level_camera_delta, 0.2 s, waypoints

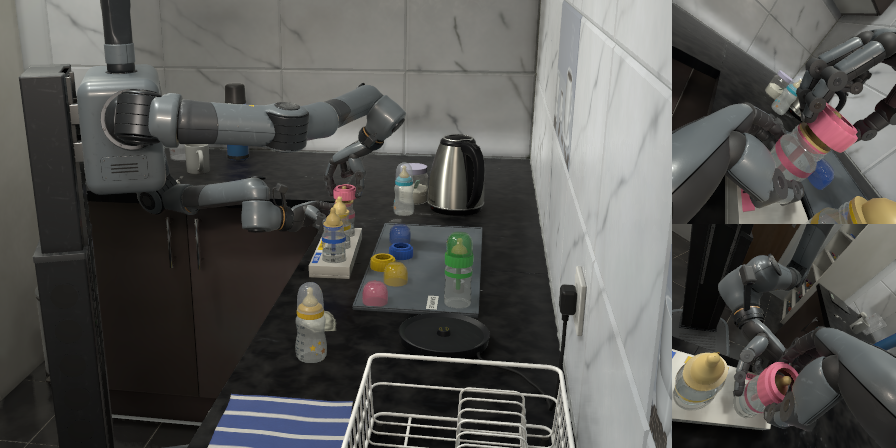R 18 584 2002, 0 100 1, -89 0 45, 49, tips 17 14 124, 27 81 125, 6 79 125, -14 42 57. L 7 662 2005, 95 26 -17, -17 0 -98, 49, tips 16 -13 124, 26 -79 124, 6 -79 124, -13 -42 57. Base. Camera 727, 0 32 95, 100 1 0

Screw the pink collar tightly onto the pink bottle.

R500499500500487500485t502525496i499489499m500486497r500500500 L500500500500500500485t502476496i499513498m500512497r500500500 B500500500
